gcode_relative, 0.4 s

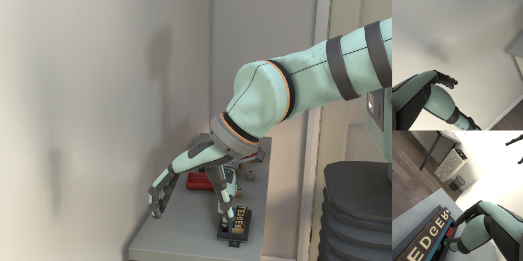R 399 93 36, 2 0 -100, 1 100 0, 16, tips 13 18 104, 13 58 105, 6 36 55. L 401 450 233, 0 0 -100, -100 0 0, 81, tips 13 10 103, 18 -89 104, 3 -90 105. Base. Camera 291 988 513, 19 -94 -28, -98 -20 0

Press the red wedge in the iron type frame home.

T1 G91 G1 X0.0 Y0.1 Z3.3 A0.0 B0.0 C0.0 S15.6
T1 M100 (middle) 0.0 -0.2 3.8
